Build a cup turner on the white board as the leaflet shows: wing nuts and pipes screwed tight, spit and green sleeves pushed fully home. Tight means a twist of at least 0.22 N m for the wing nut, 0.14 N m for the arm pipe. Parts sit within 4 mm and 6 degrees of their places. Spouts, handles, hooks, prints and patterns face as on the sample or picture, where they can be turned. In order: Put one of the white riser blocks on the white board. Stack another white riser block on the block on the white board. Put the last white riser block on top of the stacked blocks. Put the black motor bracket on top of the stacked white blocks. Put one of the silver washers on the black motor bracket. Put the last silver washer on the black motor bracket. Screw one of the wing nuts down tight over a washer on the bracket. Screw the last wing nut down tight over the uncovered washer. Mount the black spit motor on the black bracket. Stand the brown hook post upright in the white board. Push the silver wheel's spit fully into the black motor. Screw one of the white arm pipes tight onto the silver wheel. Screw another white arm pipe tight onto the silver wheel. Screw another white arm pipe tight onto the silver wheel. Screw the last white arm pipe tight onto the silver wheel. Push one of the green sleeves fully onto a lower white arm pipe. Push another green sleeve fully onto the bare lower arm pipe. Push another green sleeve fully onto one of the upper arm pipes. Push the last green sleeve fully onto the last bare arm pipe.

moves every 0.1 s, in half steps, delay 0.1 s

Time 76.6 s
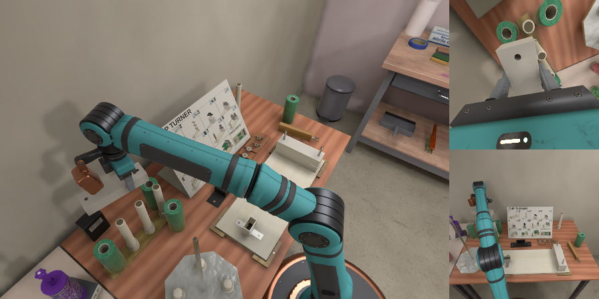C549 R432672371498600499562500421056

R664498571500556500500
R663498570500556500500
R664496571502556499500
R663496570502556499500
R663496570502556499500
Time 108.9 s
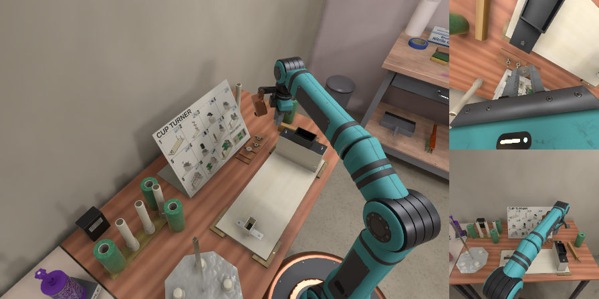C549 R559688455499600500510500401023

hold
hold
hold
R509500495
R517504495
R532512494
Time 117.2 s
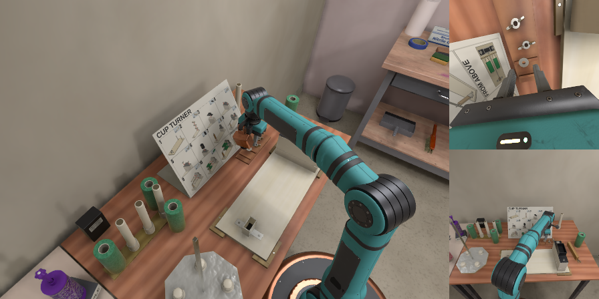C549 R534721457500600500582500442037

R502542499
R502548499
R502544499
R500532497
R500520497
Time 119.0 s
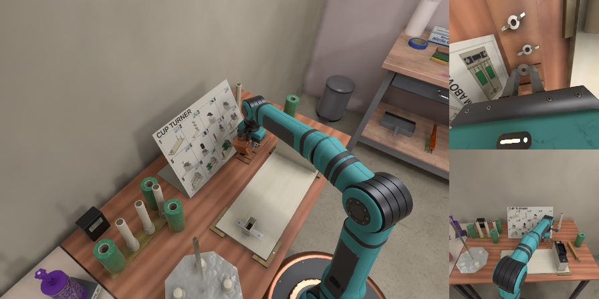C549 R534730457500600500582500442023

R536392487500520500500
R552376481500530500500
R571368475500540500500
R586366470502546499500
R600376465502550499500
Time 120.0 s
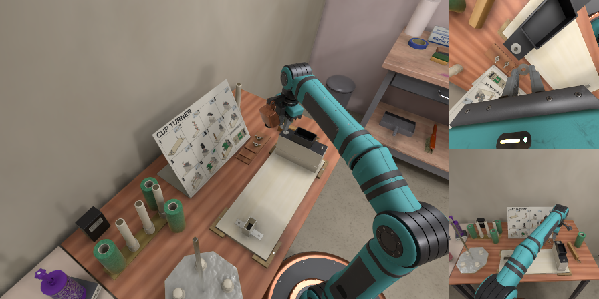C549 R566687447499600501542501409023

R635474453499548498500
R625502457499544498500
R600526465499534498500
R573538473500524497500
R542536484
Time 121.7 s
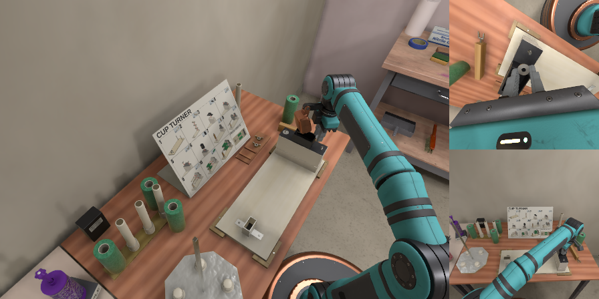C549 R596691435500600501509501400023

R524524479
R515522487
R506522492
R505520496
R503518497
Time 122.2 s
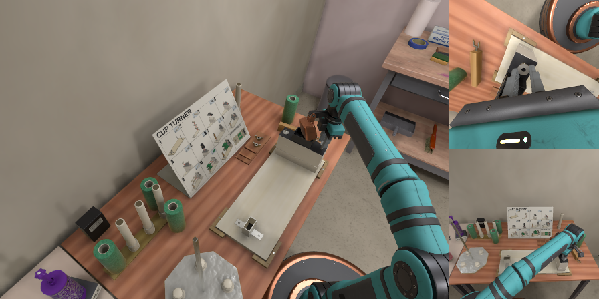C549 R601695432500600500508500400023

R502516499
R500514497
R500510497
hold
hold
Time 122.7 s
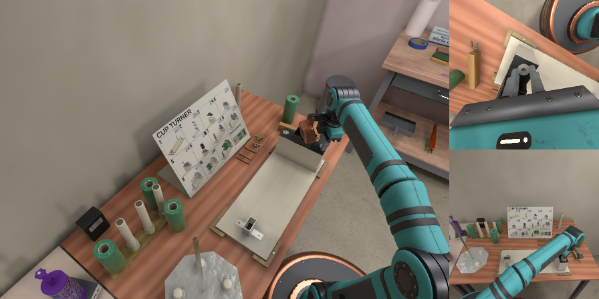C549 R601699432500600501508501400023

hold
hold
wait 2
R503498497
R503500497
R503504497
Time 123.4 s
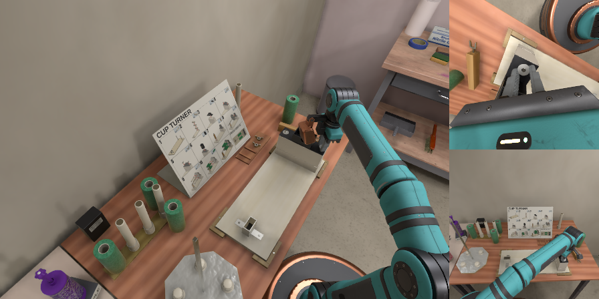C549 R601700431499600500508500400022

R503506497
R503508497
R503508497
R503506497
R503504497
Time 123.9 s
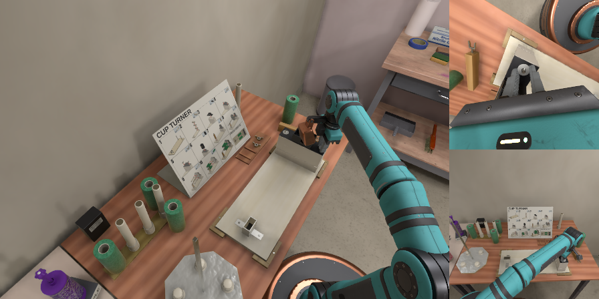C549 R601701431499600501508501400022

hold
hold
R503500497
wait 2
R503500497499500498510
R503500497499500498505
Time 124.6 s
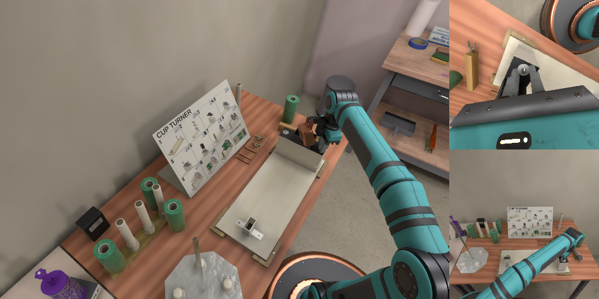C549 R601702431499600501508501400022

hold
hold
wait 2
R500498494
R501498492
hold
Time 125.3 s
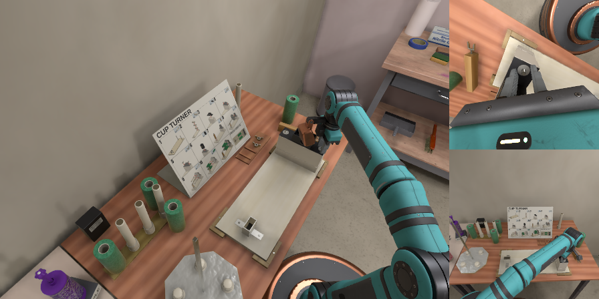C549 R601702431500600500508500400028

hold
R502498499
R501498504
R501498507
R499498508
hold
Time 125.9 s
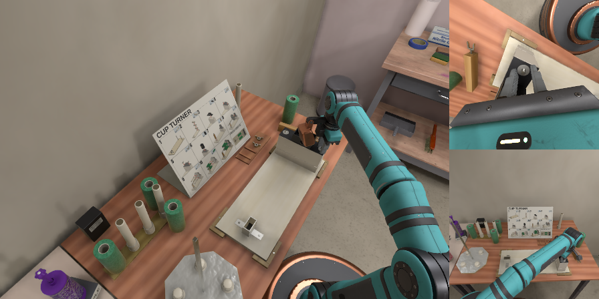C549 R601702431500600500508500400027

R501498502501500502506
R502498496
R502498493
R503498492
R502498493
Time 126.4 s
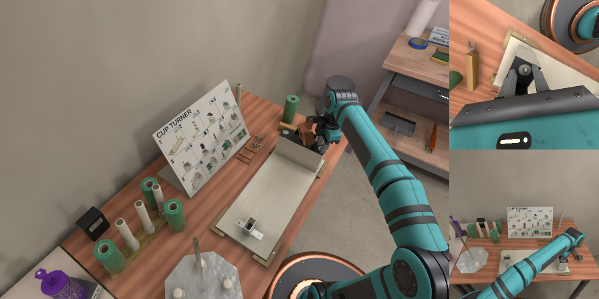C549 R601702432500600500508500400033

hold
hold
hold
R502486499
R499472498
R491450505500498500500
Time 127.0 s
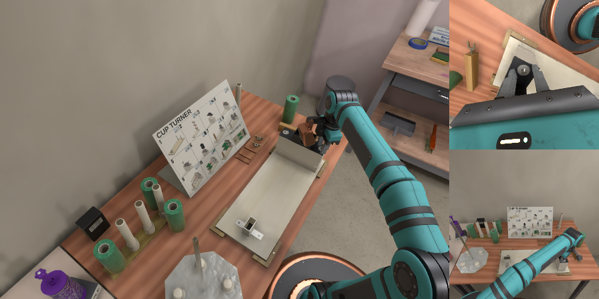C549 R601702431500600500508500400033

R479432516500496500500
R452424537500492500500
R425426558500488500500
R396440578500482500500
R373456595501480502503
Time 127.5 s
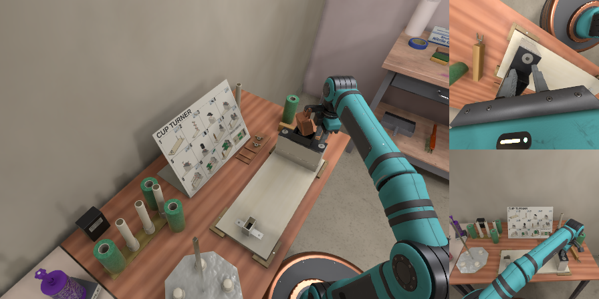C549 R596690436500600500511500401031

R366476602500478500500
R366490602501480502500
R371512595501480502500
R380538587501480502500
R399574573501478502500
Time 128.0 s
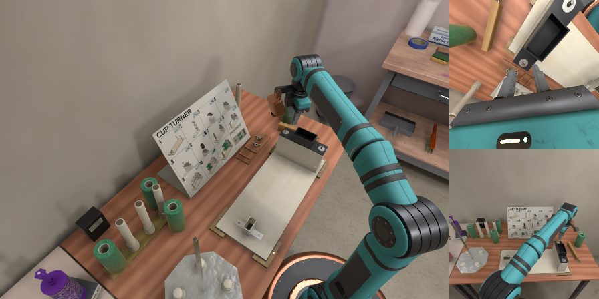C549 R573685454500600500524500403034

R417606563501478502500
R433630551501480502500
R442640543500480500500
R451628535500482500500
R459610529500484500500
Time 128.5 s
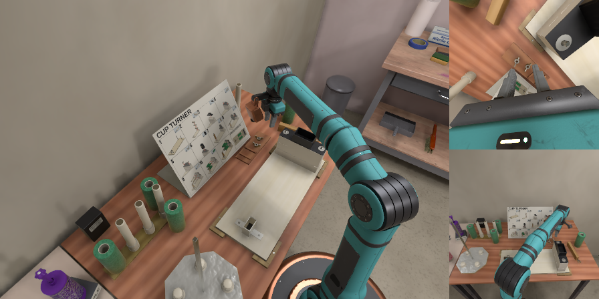C549 R553705469500600500538500408034

R472578519501490502500
R484548512501494502500
R493522504
hold
hold
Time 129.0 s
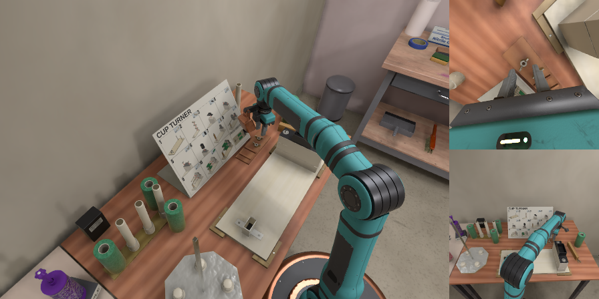C549 R547721473500600500545500411034

hold
R502498499
hold
R502502499
R500508497
R500522497500502500500
R500536497500504500500
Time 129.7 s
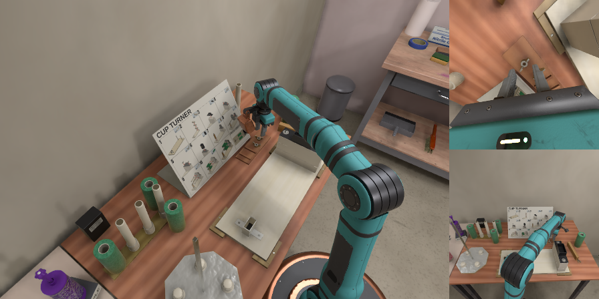C549 R547723473500600500545500411034

R500546497
R502548499
R500540497500502500500
R502526499
R502514496
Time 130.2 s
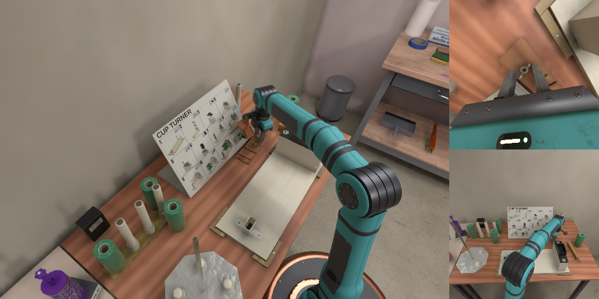C549 R547730473500600500543500410034

hold
hold
hold
R502496499501500502466
hold
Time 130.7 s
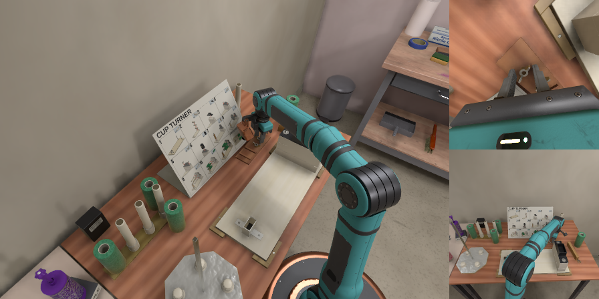C549 R547733473500600500543500410034

hold
hold
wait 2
R500486497
R500472497500498500500
R503446495500492500500
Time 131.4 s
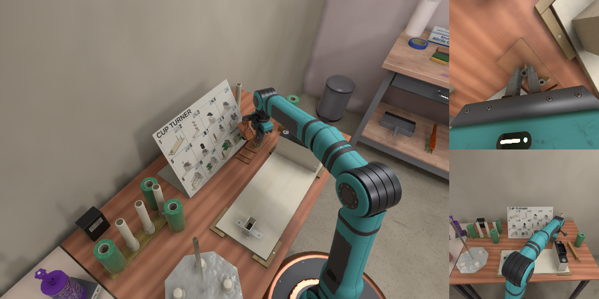C549 R547733473500600500543500410015

R509420489500484500500
R518392478500466500500
R529374469500448500500
R540364454500430500500
R550362445500420500500
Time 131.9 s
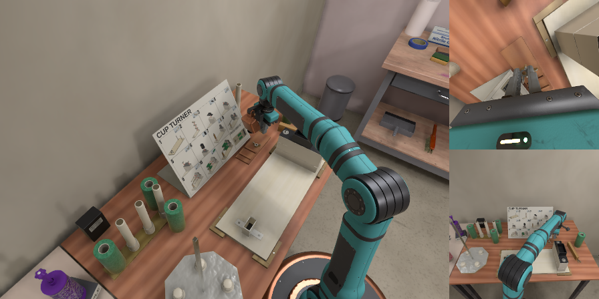C549 R550715470500600500560501420015

R557366434500412500500
R563372429499412498500
R566392426499414498500
R564416428499424498500
R553452440500440500500
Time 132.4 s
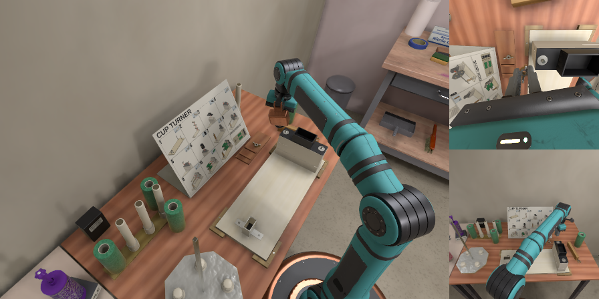C549 R561690457499600500594500467015

R540484454500458500500
R524506473
R514512485
R505510493
R502504496502498499500
